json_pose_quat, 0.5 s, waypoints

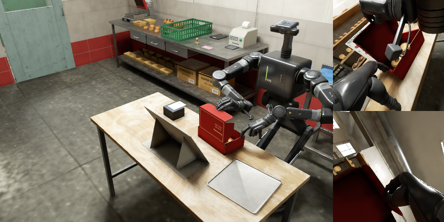R 588 17 1056, 94 -26 -23, 29 21 93, 0, tips 17 41 124, 22 55 126, 5 51 125, -12 47 120, -28 49 109. L 470 179 904, 14 -8 -99, -85 50 -16, 96, tips 15 11 123, 23 -100 126, 6 -104 125, -10 -40 66, -21 -39 60. Base. Camera 1600 1042 1879, -46 -73 -50, -84 55 -4
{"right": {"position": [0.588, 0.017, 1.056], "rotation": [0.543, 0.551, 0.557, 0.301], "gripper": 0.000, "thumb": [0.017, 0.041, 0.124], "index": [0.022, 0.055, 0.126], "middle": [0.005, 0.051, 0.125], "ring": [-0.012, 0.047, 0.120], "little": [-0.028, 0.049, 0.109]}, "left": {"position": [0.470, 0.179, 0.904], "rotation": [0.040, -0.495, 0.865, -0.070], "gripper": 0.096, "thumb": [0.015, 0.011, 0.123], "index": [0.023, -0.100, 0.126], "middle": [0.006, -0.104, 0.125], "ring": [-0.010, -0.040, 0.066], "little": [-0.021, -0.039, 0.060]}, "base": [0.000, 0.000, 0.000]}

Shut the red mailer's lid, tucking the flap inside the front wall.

{"right": {"position": [0.509, 0.018, 1.029], "rotation": [0.570, 0.536, 0.534, 0.320], "thumb": [0.018, 0.073, 0.106], "index": [0.019, 0.031, 0.115], "middle": [0.005, 0.045, 0.121], "ring": [-0.012, 0.046, 0.119]}, "left": {"position": [0.468, 0.179, 0.900], "rotation": [0.035, -0.494, 0.866, -0.062], "gripper": 0.082, "thumb": [0.015, 0.011, 0.124], "index": [0.024, -0.090, 0.128], "little": [-0.021, -0.039, 0.059]}}
